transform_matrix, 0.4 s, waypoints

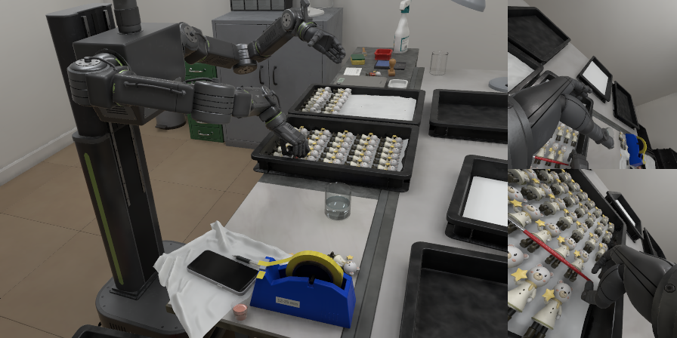R 479 113 30, 0 -3 -100, 100 -2 0, 8, tips 15 25 90, 15 54 92, 5 37 62, -8 34 56, -18 33 50. L 538 253 326, 26 -95 -19, -89 -31 33, 81, tips 13 10 103, 18 -89 104, 3 -89 105, -11 -90 102, -24 -88 86. Camera 835 -1004 647, -35 80 -48, 93 37 -6
right matrix: 0.024 1.000 -0.003 0.479 0.999 -0.024 -0.034 0.113 -0.034 -0.002 -0.999 0.030; gripper: 0.008; thumb: 0.015 0.025 0.090; index: 0.015 0.054 0.092; middle: 0.005 0.037 0.062; ring: -0.008 0.034 0.056; little: -0.018 0.033 0.050
left matrix: 0.373 -0.890 0.263 0.538 -0.082 -0.314 -0.946 0.253 0.924 0.331 -0.190 0.326; gripper: 0.081; thumb: 0.013 0.010 0.103; index: 0.018 -0.089 0.104; middle: 0.003 -0.089 0.105; ring: -0.011 -0.090 0.102; little: -0.024 -0.088 0.086

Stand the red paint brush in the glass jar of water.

right matrix: 0.024 1.000 -0.002 0.479 0.999 -0.024 -0.034 0.113 -0.034 -0.001 -0.999 0.016; index: 0.015 0.055 0.092; middle: 0.005 0.037 0.063; little: -0.017 0.033 0.050
left matrix: 0.372 -0.890 0.264 0.538 -0.083 -0.315 -0.945 0.253 0.924 0.330 -0.191 0.326
